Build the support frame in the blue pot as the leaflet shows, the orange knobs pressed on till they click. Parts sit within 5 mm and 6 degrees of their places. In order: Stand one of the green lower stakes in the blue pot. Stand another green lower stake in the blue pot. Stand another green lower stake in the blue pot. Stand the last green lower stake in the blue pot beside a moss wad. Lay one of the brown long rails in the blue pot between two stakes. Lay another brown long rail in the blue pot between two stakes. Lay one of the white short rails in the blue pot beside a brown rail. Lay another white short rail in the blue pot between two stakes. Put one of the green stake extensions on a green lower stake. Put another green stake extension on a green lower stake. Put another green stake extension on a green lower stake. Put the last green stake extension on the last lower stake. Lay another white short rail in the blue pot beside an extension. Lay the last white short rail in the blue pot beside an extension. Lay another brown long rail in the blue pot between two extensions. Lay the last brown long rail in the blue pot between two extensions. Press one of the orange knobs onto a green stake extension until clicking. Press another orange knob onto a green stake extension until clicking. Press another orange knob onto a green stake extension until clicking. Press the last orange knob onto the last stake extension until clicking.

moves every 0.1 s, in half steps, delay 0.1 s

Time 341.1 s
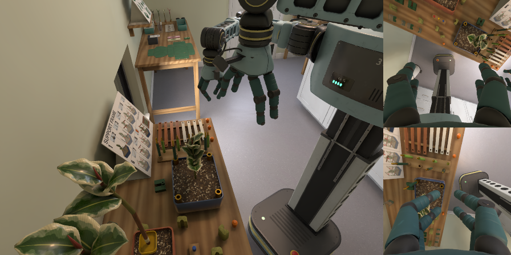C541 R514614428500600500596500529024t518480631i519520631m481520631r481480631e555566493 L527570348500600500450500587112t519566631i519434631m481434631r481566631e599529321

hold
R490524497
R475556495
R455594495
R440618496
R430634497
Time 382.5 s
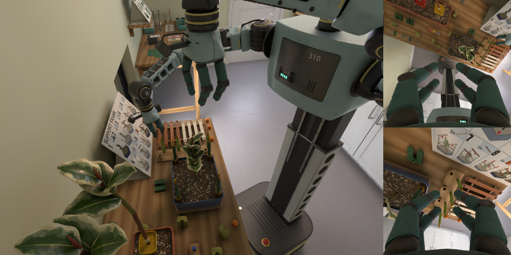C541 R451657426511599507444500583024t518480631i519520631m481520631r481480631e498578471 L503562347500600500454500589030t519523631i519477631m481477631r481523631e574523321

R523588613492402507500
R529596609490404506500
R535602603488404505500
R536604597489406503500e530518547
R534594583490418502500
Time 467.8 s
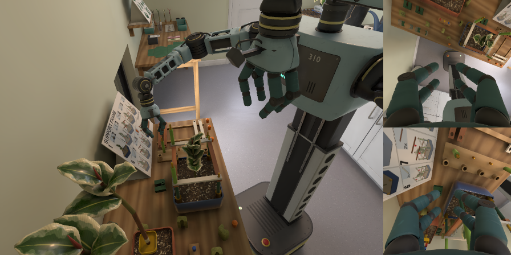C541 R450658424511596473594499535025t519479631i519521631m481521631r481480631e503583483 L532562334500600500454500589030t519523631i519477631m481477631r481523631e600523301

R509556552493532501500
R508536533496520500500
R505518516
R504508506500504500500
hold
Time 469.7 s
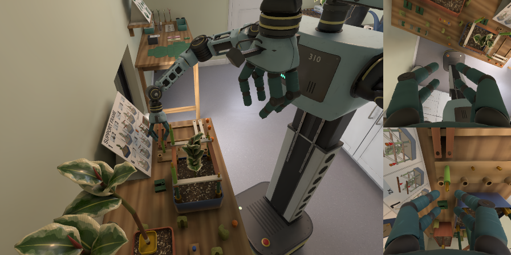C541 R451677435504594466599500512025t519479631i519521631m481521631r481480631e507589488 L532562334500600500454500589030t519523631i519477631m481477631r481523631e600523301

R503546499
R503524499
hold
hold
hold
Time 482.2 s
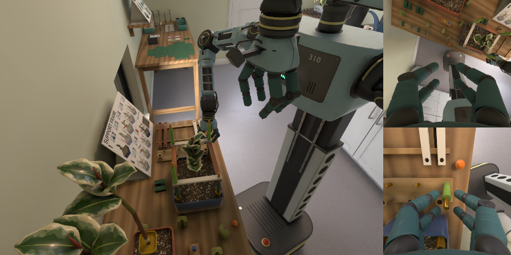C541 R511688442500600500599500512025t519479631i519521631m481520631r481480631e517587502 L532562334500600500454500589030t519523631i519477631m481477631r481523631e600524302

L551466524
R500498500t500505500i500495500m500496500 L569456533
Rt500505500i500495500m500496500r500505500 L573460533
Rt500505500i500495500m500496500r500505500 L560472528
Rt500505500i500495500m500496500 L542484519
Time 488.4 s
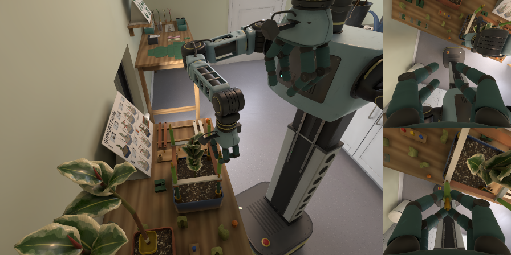C541 R519635364500600501455499589008t519488630i519512631m481506628r481495628e499577437 L546555341500600500454500589030t519523631i519477631m481477631r481523631e608521302

R501500503
R501504503
R503506504
R503510504
R503510504
R501512503
R501512503
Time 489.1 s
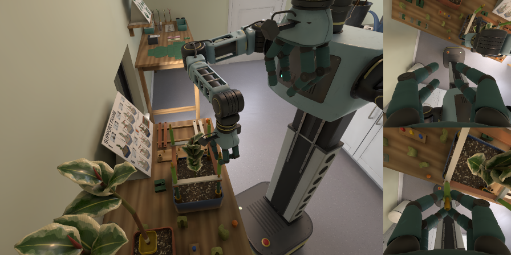C541 R520637364500600501455499589008t519488630i519512631m481506628r481495628e499577437 L546555341500600500454500589030t519523631i519477631m481477631r481523631e608521302

R501512503
R501512503
R502512501
R502512501
R502512501
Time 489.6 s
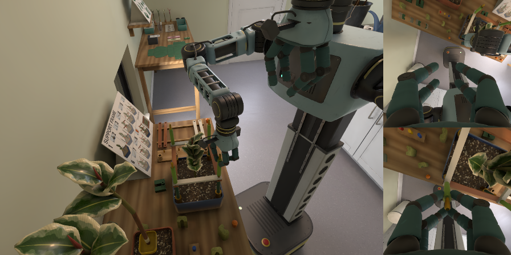C541 R519639364500600501455499589008t519488630i519512631m481506628r481495628e499578437 L546555341500600500454500589030t519523631i519477631m481477631r481523631e608521302

R501512503
R501512503
R501510503
hold
R501498503
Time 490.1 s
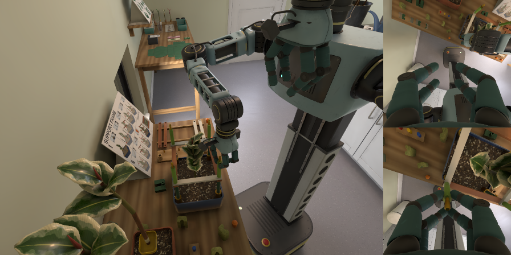C541 R519641364500600501455499589008t519488630i519512631m481506628r481495628e499579437 L546555341500600500454500589030t519523631i519477631m481477631r481523631e608521302

R501498503
hold
hold
hold
hold
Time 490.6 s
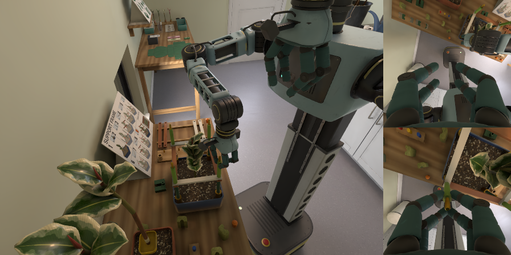C541 R519641364500600501455499589008t519488630i519512631m481506628r481495628e499579437 L546555341500600500454500589030t519523631i519477631m481477631r481523631e608521302

Rt500512495i500481491m500488494r500512493
R504498502t500503499i500494498m500497498r500504498
Rt500499500i500501500m500501500r500499500
R502496501t500497500i500503500m500503500r500497500
R501496503t500495500i500505500m500505501r500493501
R501492503t500492500i500508500m500510502r500489502
R501474503i500506500m500510502r500489502
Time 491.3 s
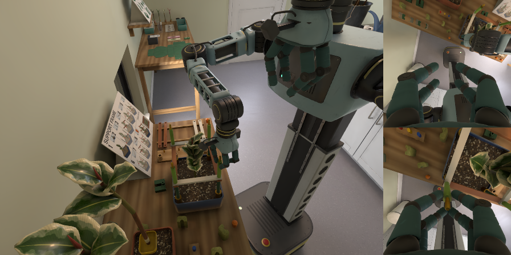C541 R519641364500600501455499589015t519485631i519516631m481509628r481492628e499579437 L546555341500600500454500589030t519523631i519477631m481477631r481523631e608521302

R501450503t500496500m500509502r500491502
R500426504500496500500i500501500r500494501
R499410511500494500500
R496408529501486498500
R490414555501480498500m500501500
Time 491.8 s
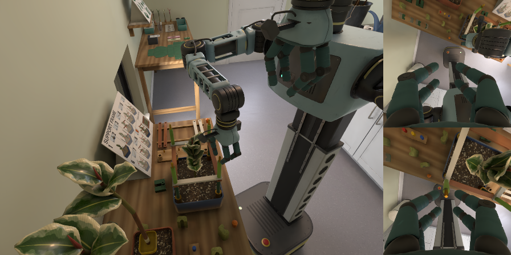C541 R519631364500600501454499589027t519479631i519521631m481520631r481480631e498575438 L546555341500600500454500589030t519523631i519477631m481477631r481523631e608521302

R477426589500472500500m500501500r500499500
R466438619500466500500
R455458641502464501500
R449480652503462499500
R445506651503462499500
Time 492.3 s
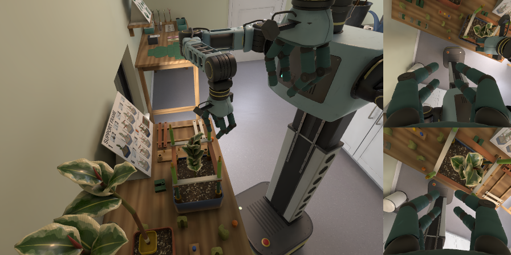C541 R514617381500600500438500579027t519479631i519521631m481521631r481479631e496569455 L546555341500600500454500589030t519523631i519477631m481477631r481523631e608521302

R442528648503460499500
R439548642502460501500
R439564635502460501500
R442580630502462501500
R448592624502462501500
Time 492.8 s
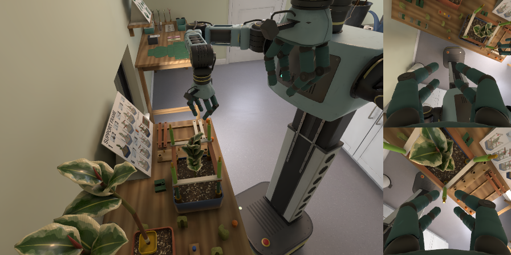C541 R502622410500600500420500559027t519479631i519521631m481521631r481479631e503571486 L546555341500600500454500589030t519523631i519477631m481477631r481523631e608521302

R455602618502462501500
R463608616502460501500
R472614612502460501500
R477616610502462501500
R485618607502462501500
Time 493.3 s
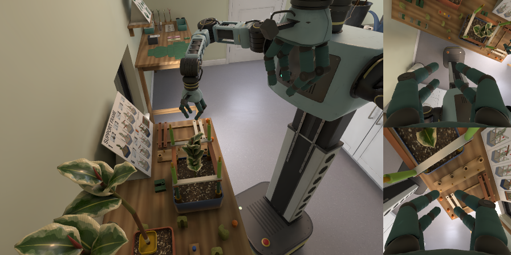C541 R493642434500600500407500536027t519479631i519521631m481521631r481479631e517574505 L546555341500600500454500589030t519523631i519477631m481477631r481523631e608521302

R491620605500462500500
R498622605499462502500
R503624603499462502500
R509624601499464502500
R512620599502464501500
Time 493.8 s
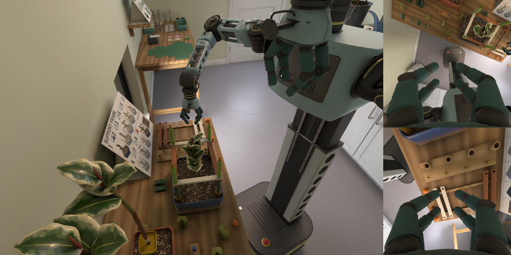C541 R491667455501600500401501511027t519479631i519521631m481521631r481479631e525574512 L546555341500600500454500589030t519523631i519477631m481477631r481523631e608521302

R514604586502470501500
R514584570502476501500
R511558548499484502500
R510538530499490502500
R506518514499494502500
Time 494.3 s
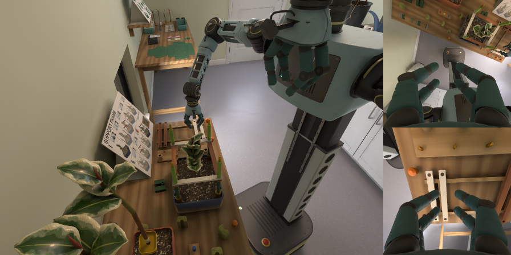C541 R493687471501600500400501491027t519479631i519521631m481521631r481479631e526577512 L546555341500600500454500589030t519523631i519477631m481477631r481523631e608521302

R504508506
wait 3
R503498499
hold
R504498497
R505498496
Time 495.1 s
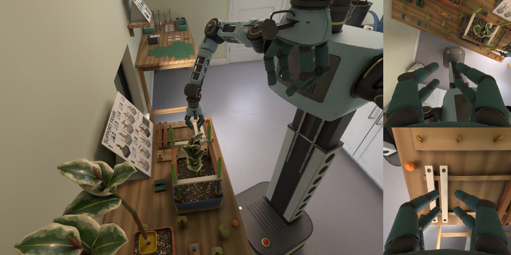C541 R493690473500600500401500488027t519479631i519521631m481521631r481479631e526577512 L546555341500600500454500589030t519523631i519477631m481477631r481523631e608521302

hold
hold
R503498499
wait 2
R506526501
R509552500e475522478
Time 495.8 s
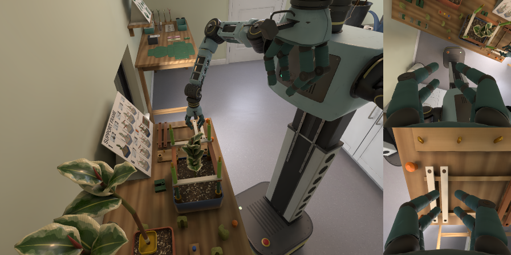C541 R494690473500600500401500488027t519479631i519521631m481521631r481479631e526577512 L546555341500600500454500589030t519523631i519477631m481477631r481523631e608521302

R509572500e467536467
R504572500
R502556501
R500540500
R498520499502500501500
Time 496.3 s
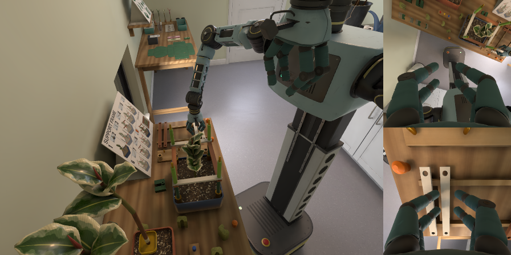C541 R494702473500600500401500488027t519479631i519521631m481521631r481479631e521583507 L545555341500600500454500589030t519523631i519477631m481477631r481523631e608521302

hold
hold
hold
hold
hold
R501498498t500510500i500495500m500490500r500510500
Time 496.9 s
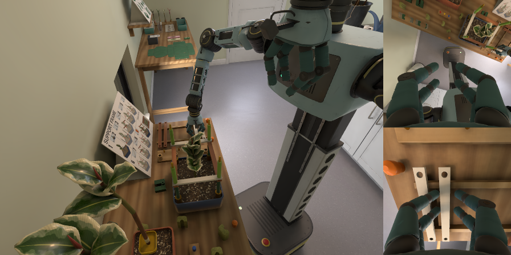C541 R494705473500600500401500488027t519479631i519521631m481521631r481479631e520585505 L546555341500600500454500589030t519523631i519477631m481477631r481523631e608521302

R500498500
Rt500504500i500495500m500495500r500505500
R500498500t500501500i500495500m500501500r500499500
Rt500504498i500492497m500492497r500508497
Rt500513495i500482492m500480491r500521491
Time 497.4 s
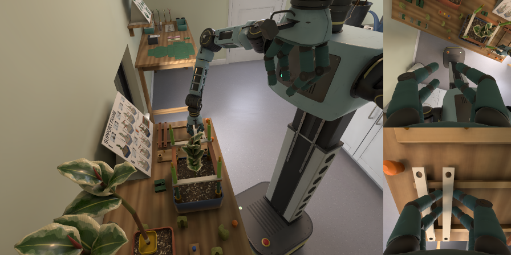C541 R494705473500600501401500488016t519485631i519517632m481516632r481483631e520585505 L546555341500600500454500589030t519523631i519477631m481477631r481523631e608521302

Rt500520490i500472485m500469483r500531483
Rt500521490i500471484m500469482r500531482
Rm500469482
R503494499t500519491r500530483
R503476499
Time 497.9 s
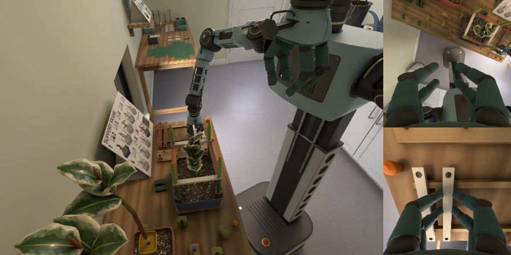C541 R494705473500600500401500488012t519488630i519515631m481514631r481486631e520585505 L546555341500600500454500589030t519523631i519477631m481477631r481523631e608521302

R504454497
R505436489500506500500
R506422479500516500500
R508404454500528500500
R510386433500540500500
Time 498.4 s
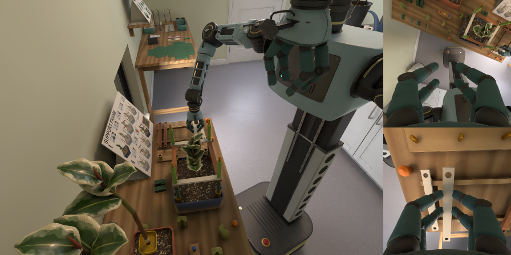C541 R494694471500600500400500492012t519488630i519515631m481514631r481486631e523581509 L546555341500600500454500589030t519523631i519477631m481477631r481523631e608521302

R510374415500548500500
R512368407500552500500
R511368404500554500500
R511368400498554499500
R509368399498554499500
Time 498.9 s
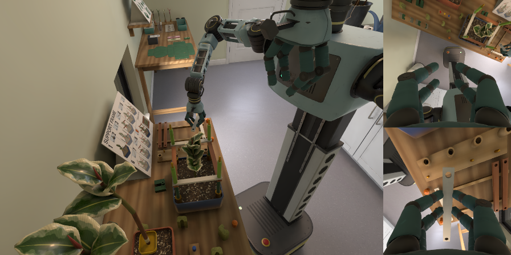C541 R495670454499600500403499525012t519488630i519515631m481514631r481486631e526575512 L546555341500600500454500589030t519523631i519477631m481477631r481523631e607521302

R508370396499552497500
R507372394501552498500
R507374391501550498500e435500442
R504376387500550500500e427496427
R502378382500550500500e422490415
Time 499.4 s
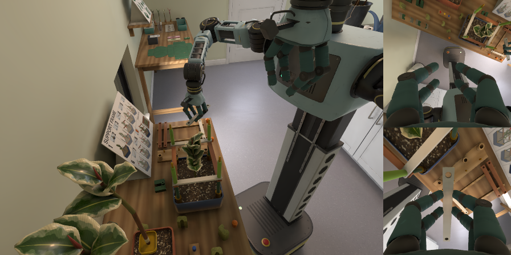C541 R496644433500600500418500557012t519488630i519515631m481514631r481486631e519574507 L546555341500600500454500589030t519523631i519477631m481477631r481523631e607521302

R500384378500550500500e421486401
R498390373500548500500
R496400368500546500500
R493410361500546500500
R490428353498546499500
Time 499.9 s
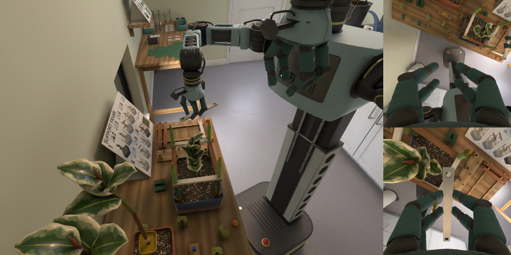C541 R495622409500600501442499581012t519488630i519515631m481514631r481486631e503572487 L546555341500600500455500589030t519523631i519477631m481477631r481523631e608521302

R486448347498544499500
R485474342497542501500
R486498340499542502500
R488526343499540502500
R492546350499536502500
